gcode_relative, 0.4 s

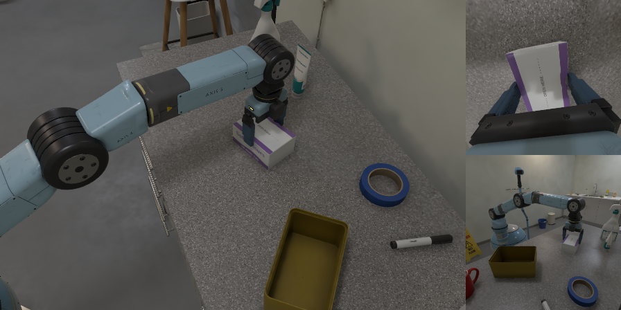R 677 746 61, 0 0 -100, 43 90 0, 94. Camera 897 36 868, -25 58 -77, 92 39 -1

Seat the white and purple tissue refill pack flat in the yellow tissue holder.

G91 G1 X0.0 Y0.0 Z0.0 A0.0 B0.0 C0.0 S62.0
